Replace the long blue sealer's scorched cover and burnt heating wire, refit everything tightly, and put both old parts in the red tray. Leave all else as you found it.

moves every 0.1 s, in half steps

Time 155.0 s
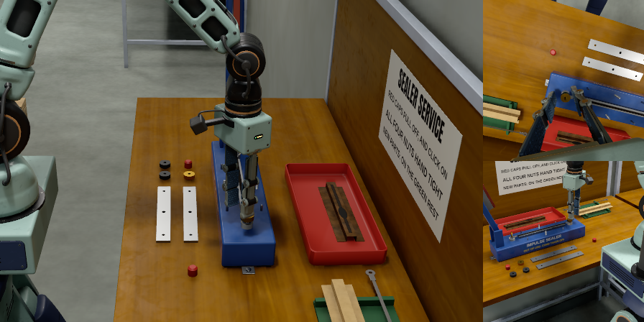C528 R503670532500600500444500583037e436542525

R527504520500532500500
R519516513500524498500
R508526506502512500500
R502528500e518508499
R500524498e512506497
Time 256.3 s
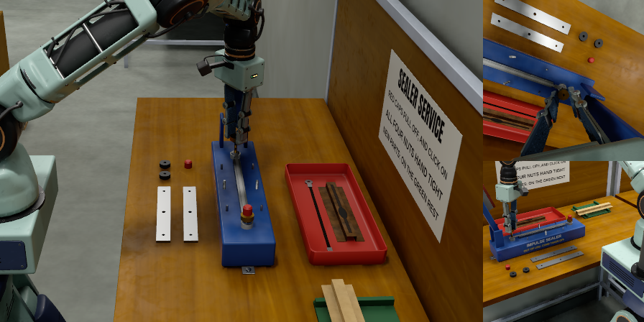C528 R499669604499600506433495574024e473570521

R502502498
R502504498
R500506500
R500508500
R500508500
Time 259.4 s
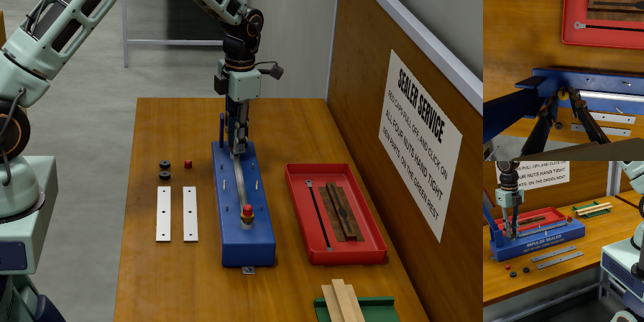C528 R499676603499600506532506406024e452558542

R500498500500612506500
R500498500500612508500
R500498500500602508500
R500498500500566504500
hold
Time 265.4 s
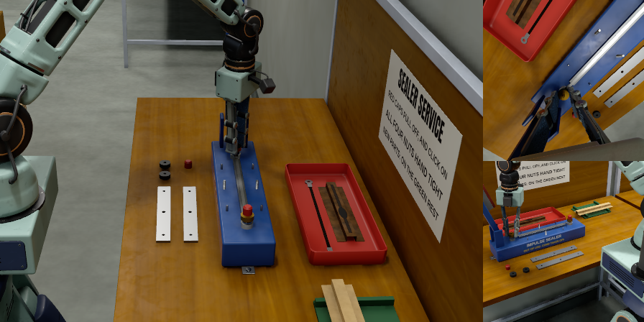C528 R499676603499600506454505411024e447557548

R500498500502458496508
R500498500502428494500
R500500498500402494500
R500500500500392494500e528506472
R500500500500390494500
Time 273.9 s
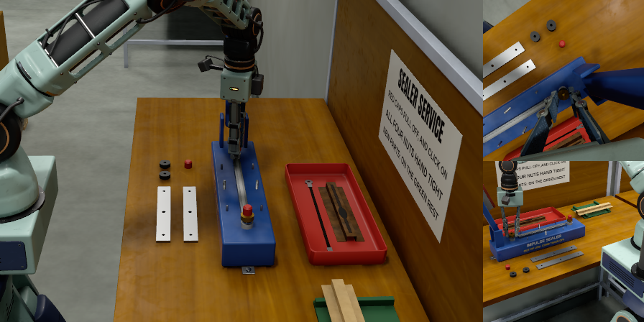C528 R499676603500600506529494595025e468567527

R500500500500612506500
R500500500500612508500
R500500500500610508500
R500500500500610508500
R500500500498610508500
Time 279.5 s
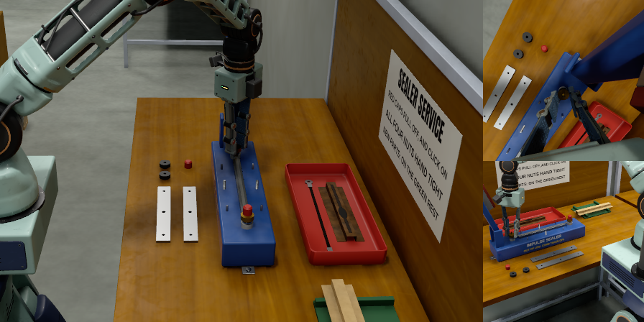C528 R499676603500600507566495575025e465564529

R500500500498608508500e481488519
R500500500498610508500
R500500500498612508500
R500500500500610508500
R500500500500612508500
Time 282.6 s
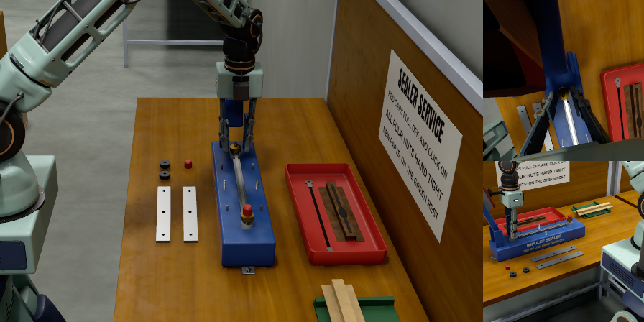C528 R499676603499600507597499524033e461561533

R500502500500390492500
R500500500500392494500
R500500500500390494500
R500500500500390494500
R500500502502388494500
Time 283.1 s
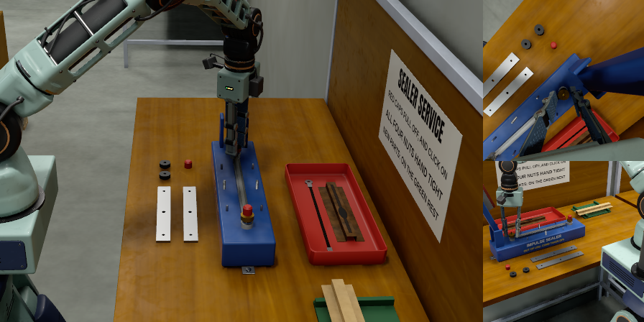C528 R499676603499600506529494595033e467566528

R500500500502388494500
R500502500500388492500
R500502500500388492500
R500500500500396494500e525528477
R500500498500436496500
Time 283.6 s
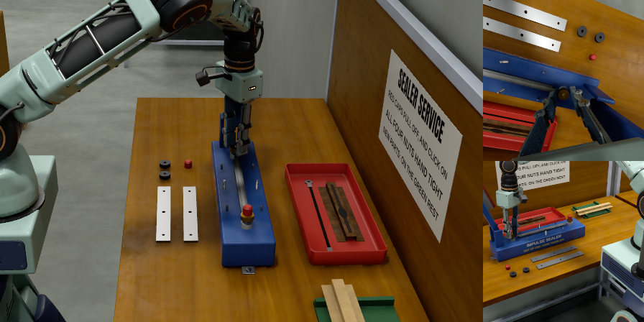C528 R500676603500600506436495576033e474572522

R500500500502478500500
hold
hold
R500500500500520500467
R500500500498542502500
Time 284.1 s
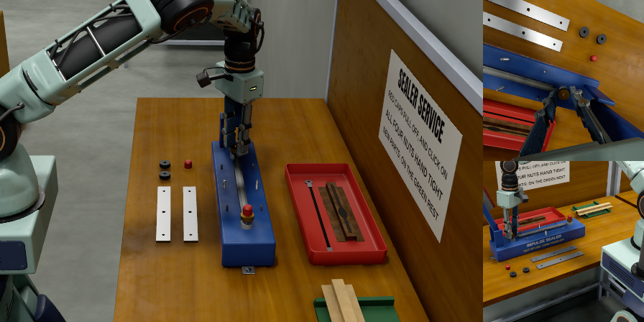C528 R500676603500600507441494580030e474573521

R498500500498572504500
R500502500500598506500
R500502500500608506500
R500502500500610508500
R500502500500612508500
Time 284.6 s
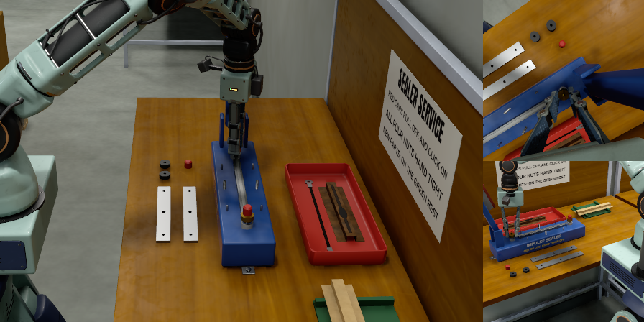C528 R499676603499600507530494595023e469567526

R500502500500612508500
R500502500500610508500
R500502500500612508500
R500502500498610506500
R500502500498610508500
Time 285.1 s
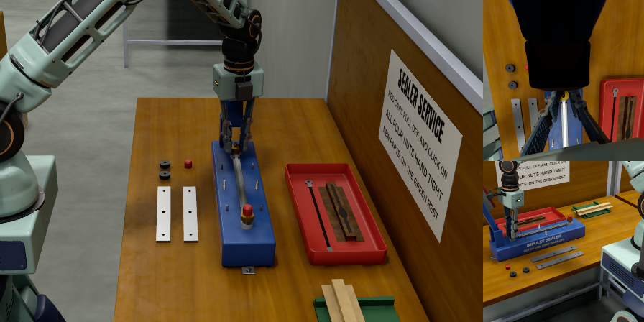C528 R499676603500600507598498522023e462562533

R500502500498610508500
R500500500498610508500
R500500500500610508500
R500500500501610510500
R500500500501612510500
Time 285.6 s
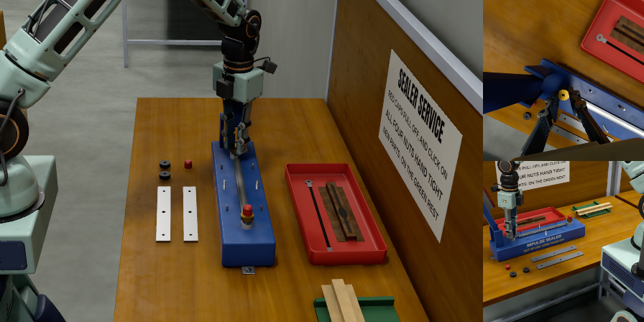C528 R499677603500600506567504426023e455559540

R500500500501612510500e485496515
R500500500502610508500
R500500500502610508500
R498500500502610508500
R498500500502606508500
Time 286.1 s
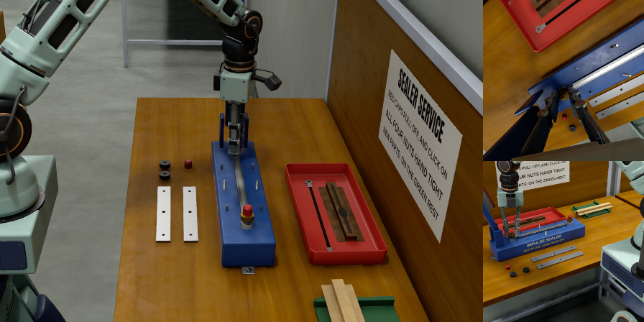C528 R499677603499600506472506404024e449558546

R500500500502568504500
hold
hold
R500500500500504500500
hold
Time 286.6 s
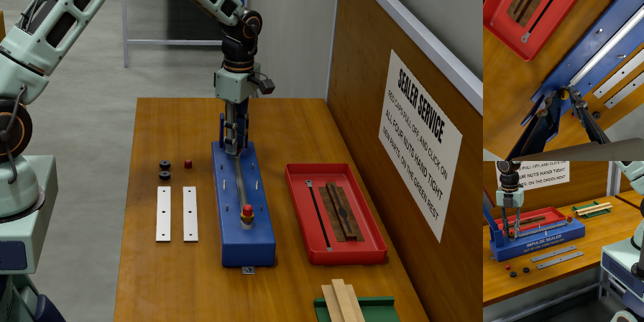C528 R499677603500600506454505412024e448557547

hold
R500500500502484500510
R502500500502460498508
R502500498500430496500
R498500500500404494500
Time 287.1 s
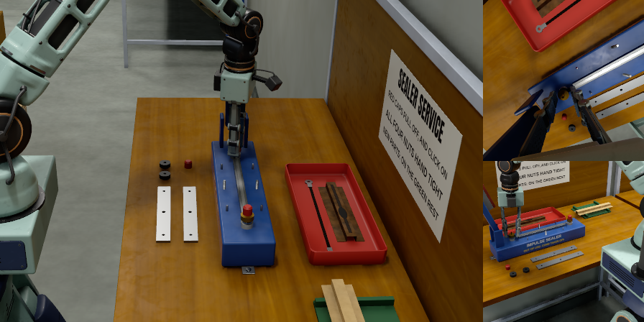C528 R499677603499600506492506401033e450558545

R500500500500392492500
R500500500500390492500
R500500500500388494500
R500500500500388494500
R502500500502388492500
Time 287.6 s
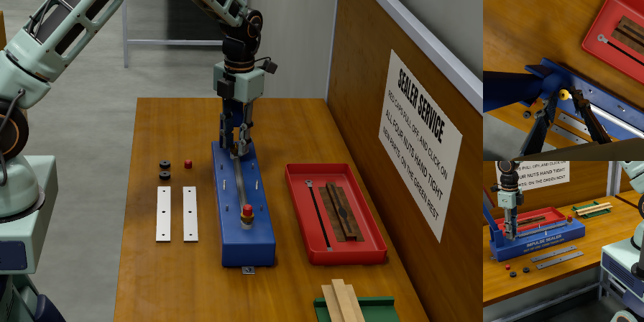C528 R499676603499600506582504444033e455559539

R500500500502390492500
R500500500500390494500
R500500500500390494500
R500500500500390494500
R500500500500390492500e528518472
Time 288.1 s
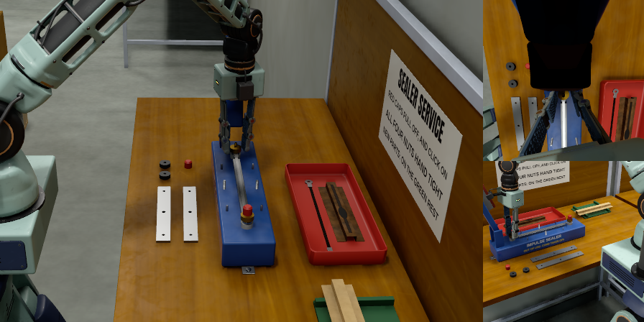C528 R499676603499600506590498543033e462562533

R500500500500392492500
R500500500500390494500
R500500500500388494500
R500502500502390494500
R500500500502388494500
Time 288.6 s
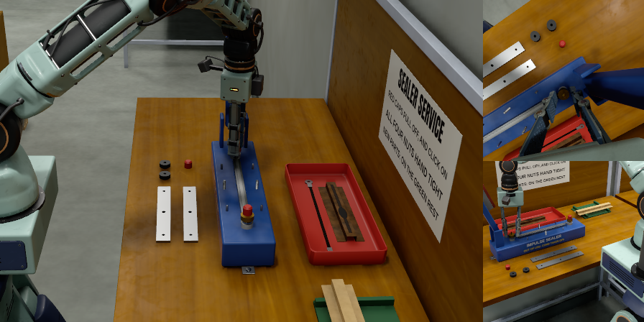C528 R499676603499600507508494600033e469567526

R500500500500388492500
R500502500500390492500
R498502502500398494500
R500500500500436498500
R500500500500476500500
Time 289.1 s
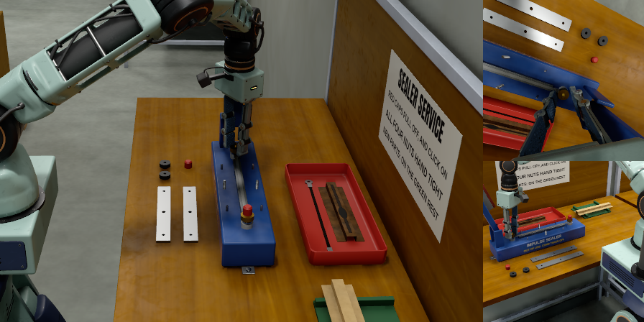C528 R500676604499600506433495574033e474573522

R500502498500496500500
R500500500
R500500500500504500467
R500500500500520500500
R500500500500542502500
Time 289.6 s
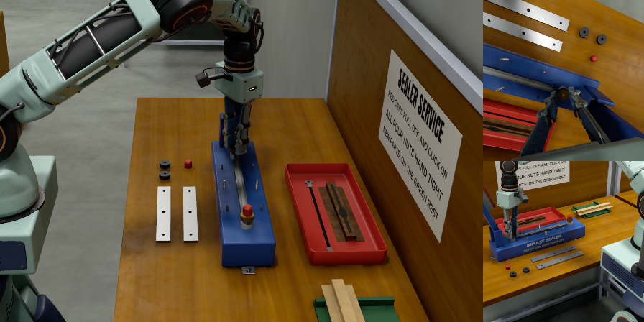C528 R499676603500600506441495580025e474573522

R500500500500574504500
R502500500500600506500
R500500500500612508500e481480517
R500500500500616508500
R500500500500618508500
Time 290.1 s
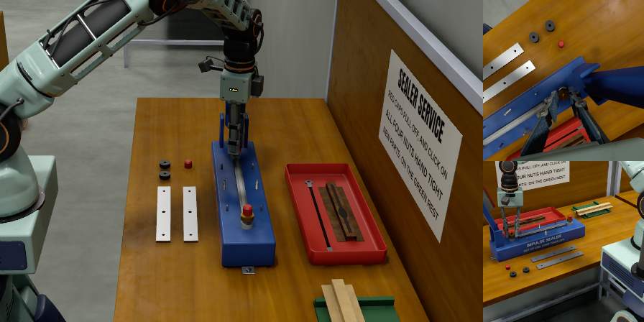C528 R499676603499600506532494595024e469567526

R500500500500616506500
R500500500500616506500
R500500500500610506500
R500500500500570504500
hold
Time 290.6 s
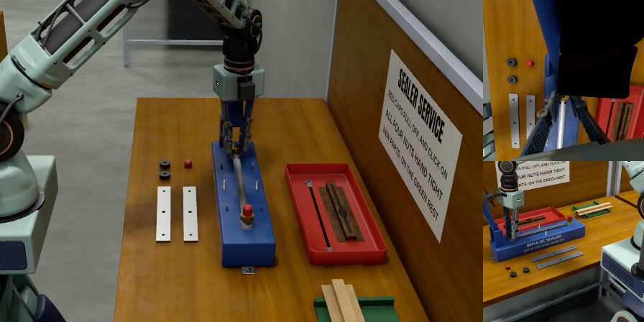C528 R499677604499600506591498541024e463563532

R500498498500506500500
hold
R500498498500508500500
R500500498500536502500
R500500500500562504500
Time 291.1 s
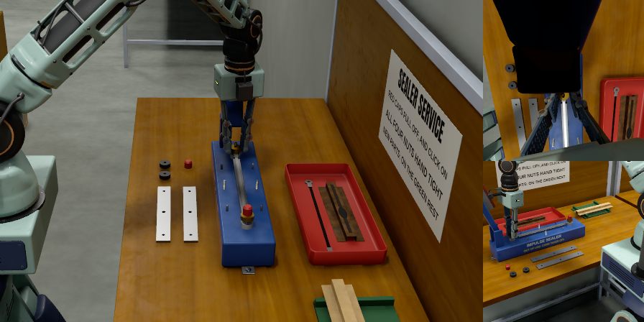C528 R499677603499600506597499525025e462562533

R500498500500546502500
R500498500500518500500
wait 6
R500496500500502500510
R500496500500502500509
hold
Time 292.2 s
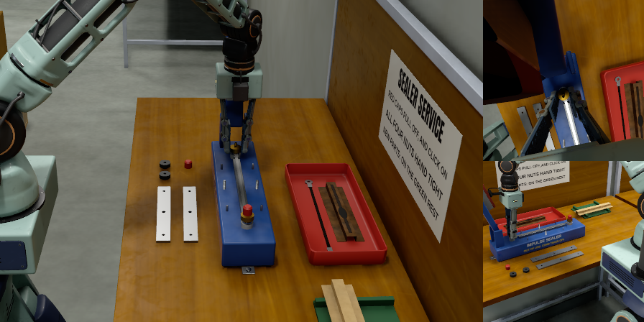C528 R499677603499600506599500511025e461561534

hold
R500498498
hold
R498492498
R496476498
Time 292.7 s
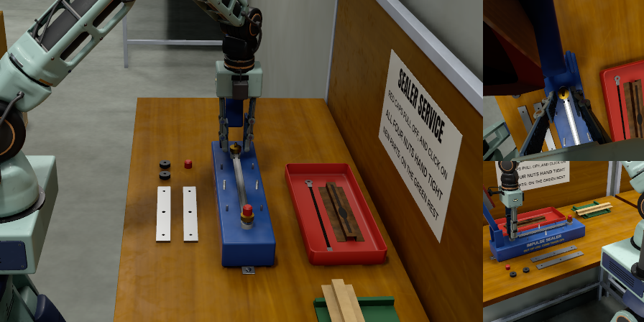C528 R499675603500600506599500510034e460561534

R487462491
R471458478
R454456465
R439456455
R432472464
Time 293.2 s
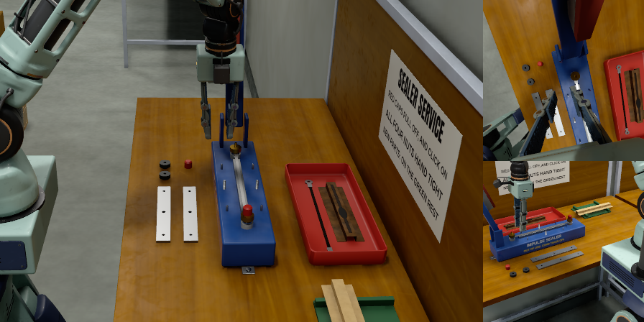C528 R488663595500600507599499510034e450550526

R427498492500500502500
R439528526
R459552554
R474564568
R480562567
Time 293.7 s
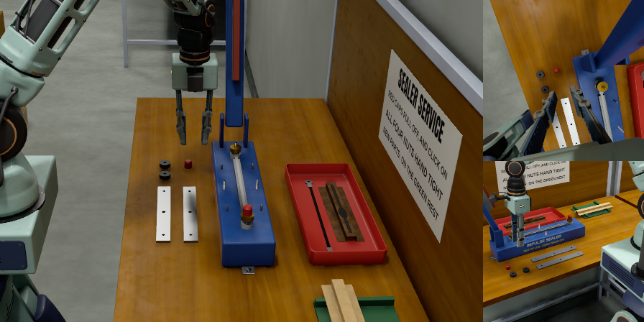C528 R475674605499600506599500510034e448551533

R481558561
R485552553
R488546541
R492538527
R495526512
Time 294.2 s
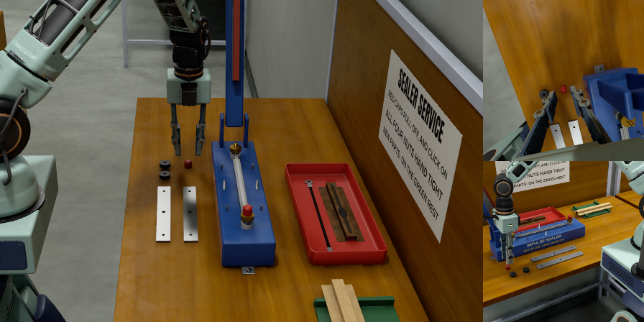C528 R472687617499600506599500510034e453561546

R500512504
R500502500
hold
hold
R500500500500500500496
hold
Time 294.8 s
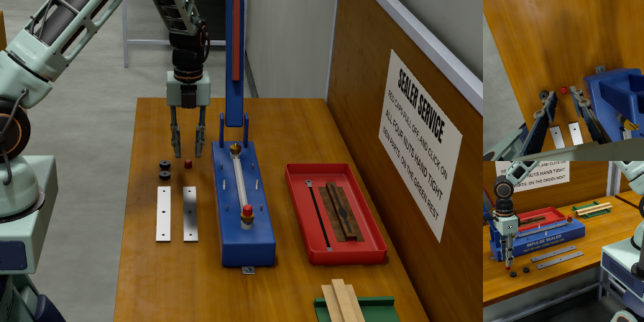C528 R472688617499600507599500510034e453561547

R500506500
R500518500
R500524500500502500500
R500524498
R500520498
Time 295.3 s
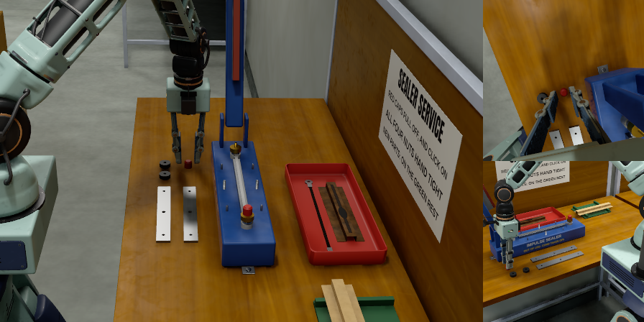C528 R472692617499600506600500509030e454564549

R500518500
R500512500
hold
R500500500
hold
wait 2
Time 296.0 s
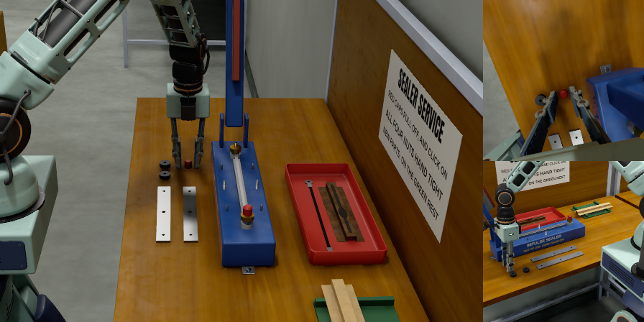C528 R472695617499600507600500509030e455565550

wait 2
R500502502
hold
R500500500
hold
R500500500500500500470
hold
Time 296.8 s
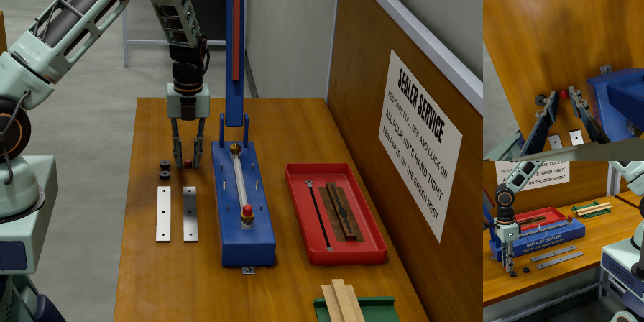C528 R472695617499600507600500509022e455565550

R500500500
hold
hold
hold
R500498500
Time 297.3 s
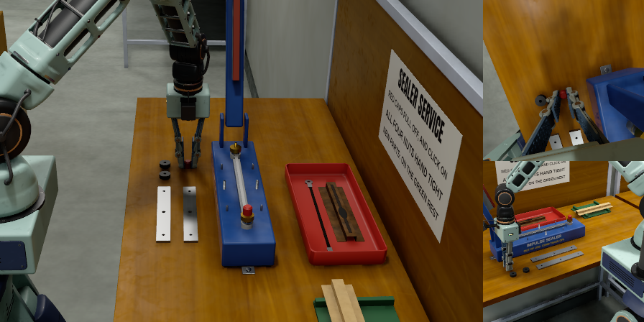C528 R472695617499600507600500509016e455565550

R500488498
R502476496
R505468484
R508464471e498476464
R512458461
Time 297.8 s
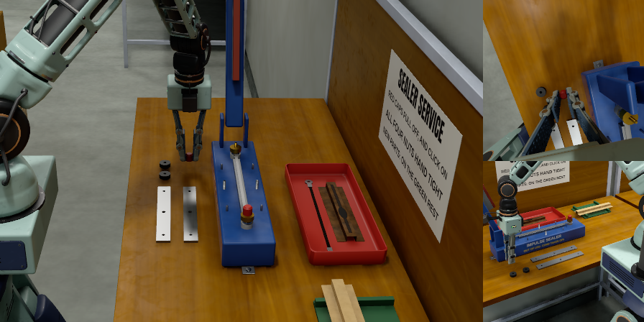C528 R473687612500600507600500509016e454561545

R515452451
R517446445
R519442441
R519444443
R521450447
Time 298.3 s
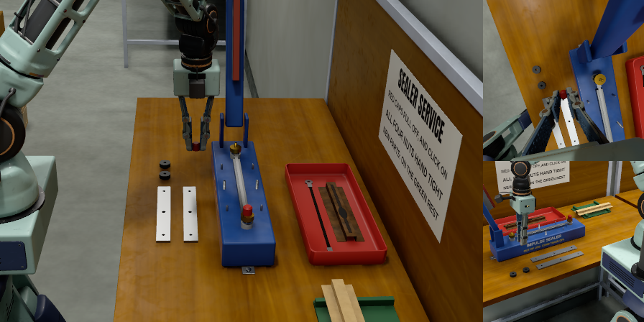C528 R478672597500600507600499509016e449550530

R530456460
R541464478
R548480501
R549494521
R546504529
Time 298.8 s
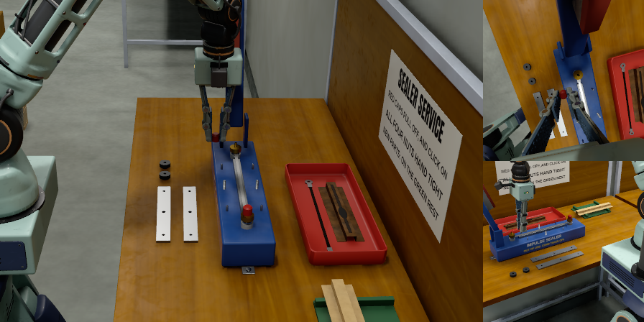C528 R490666596499600506600501509016e450550526

R540506530
R534506526
R531506522
R525508519
R519510515
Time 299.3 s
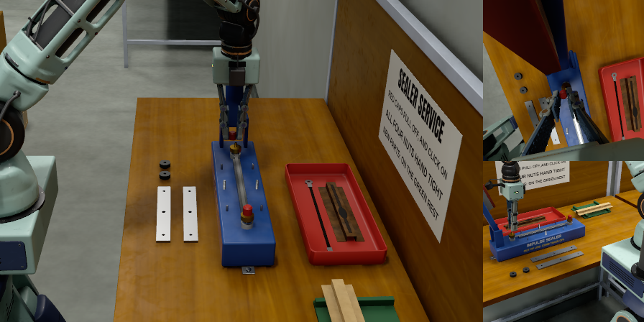C528 R498668602499600506600500509016e457557531

R515510511
R508512506
R502508502
hold
hold
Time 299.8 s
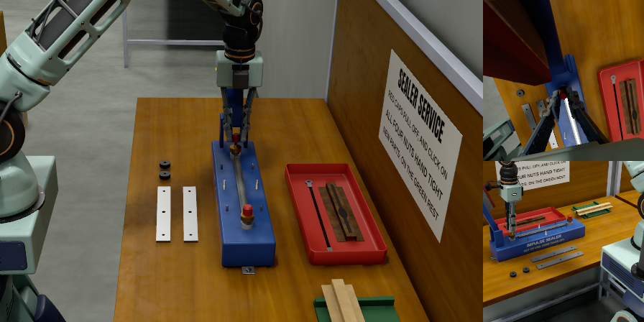C528 R499670603499600507600500509016e459559532

R500500500
hold
R500502500
R500504500
R500506500
R500508500
R500510500
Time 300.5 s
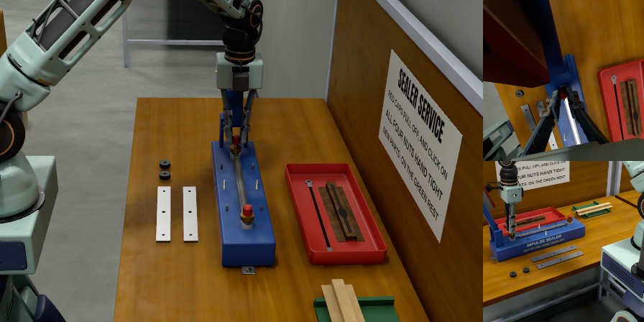C528 R499671604499600507600500509016e459559533

R500510500
R498506500
hold
hold
R500506500
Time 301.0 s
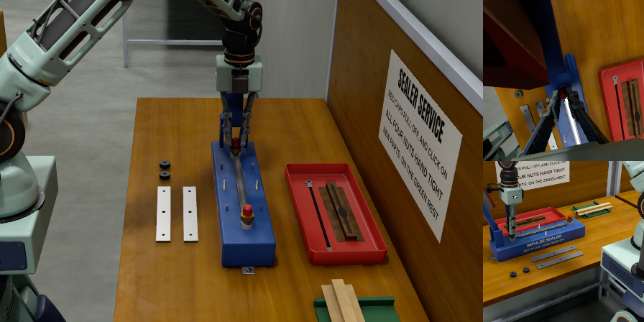C528 R499673603500600507600500509016e459560533

R500512500
R500514500
R500520500
R500526500
R500530500
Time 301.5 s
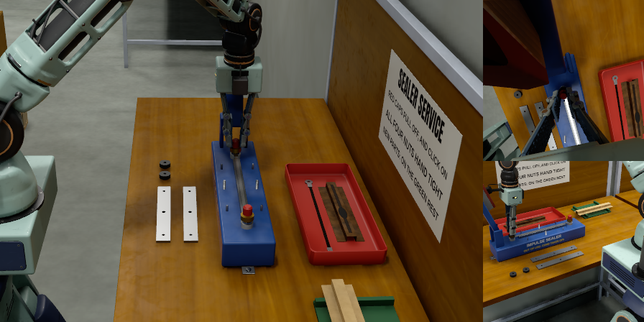C528 R499673603500600507600499509016e460560533

R500532500
hold
hold
R500514500
R500500500
R500496500
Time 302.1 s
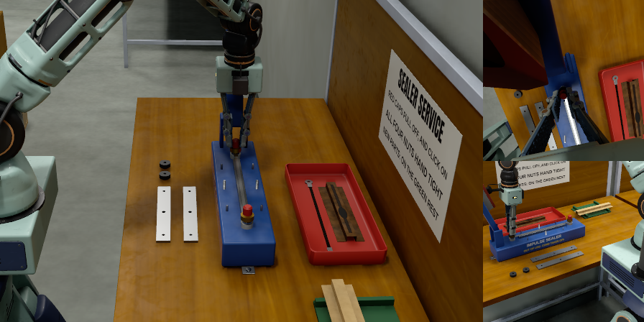C528 R499673603499600507600500509016e460560533

hold
hold
R500496500500500500517
hold
hold
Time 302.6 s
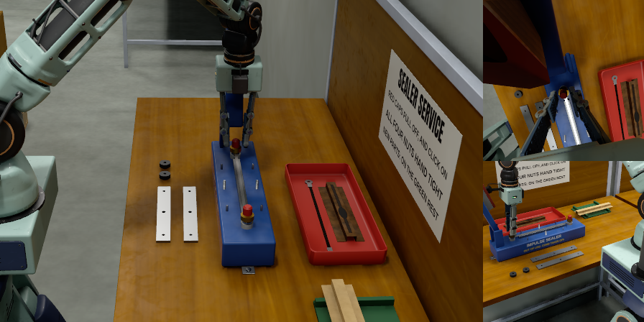C528 R499672603500600507600499509034e459560533

hold
R500492500
R500474500
R505466486
R514474459498500500500
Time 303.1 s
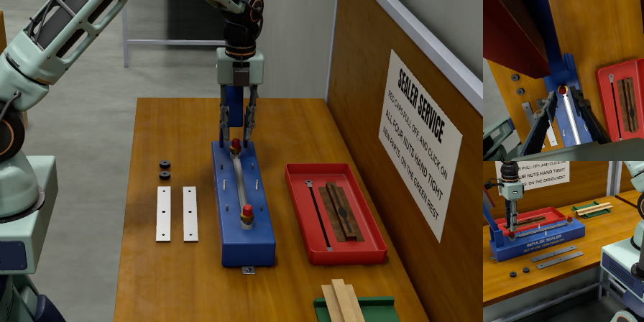C528 R500667601500600507600499510034e458558531

R526490432
R535502414
R538508402498500500500
R538510398
R538510402498500500500
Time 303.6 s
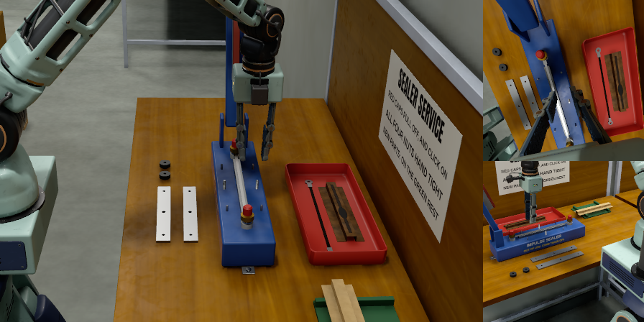C528 R510668577500600506600500509034e457554519

R540510400
R538512400e509502449
R538510402496500500500e509504451
R540510400e508506457
R540510400
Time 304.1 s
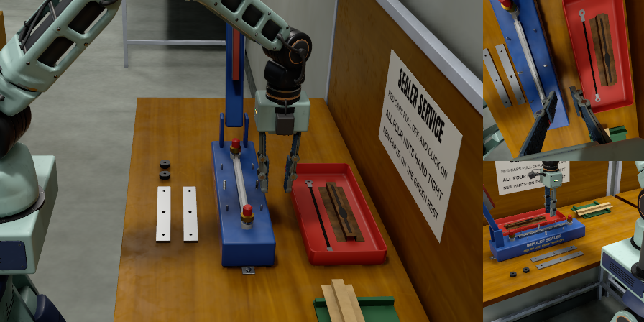C528 R521671549500600504600500510034e459554506

R538510398
R538510400498500500500
R538510400
R538510402496500500500
R540510400
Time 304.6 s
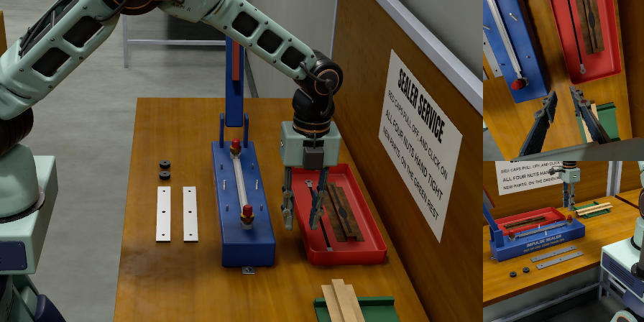C528 R532674522499600503600501510034e461558494

R540510400
R540510400498502498500
R538510400
R536510402498500498500
R537510404
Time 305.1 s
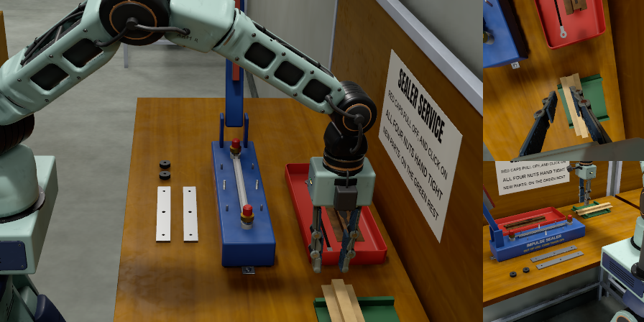C528 R542676495500600502600500509034e465565483

R535510414498500500500
R530510424
R523514443498500498500
R516520459
R509518477
